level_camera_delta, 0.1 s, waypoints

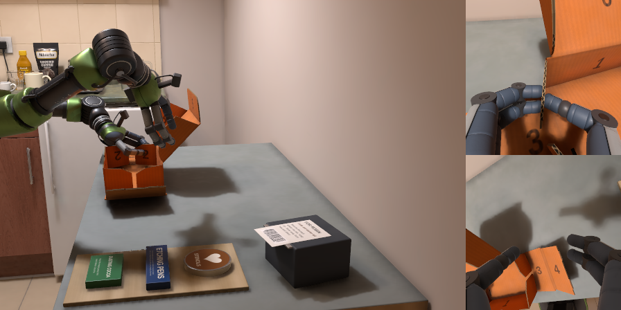R -144 256 1096, 37 91 21, -5 25 -97, 64, tips 0 -41 140, 12 40 141, -12 40 141. L -267 404 1459, 85 51 -12, -17 4 -98, 0, tips 0 7 128, 12 -8 130, -12 -7 130. Base. Camera 444, 0 27 96, 100 0 0

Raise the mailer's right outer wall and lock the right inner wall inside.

R470530440494485490499t500501499i500501500m500500500 L501506499500500501500t500488493i500511494m500515487 B500500500
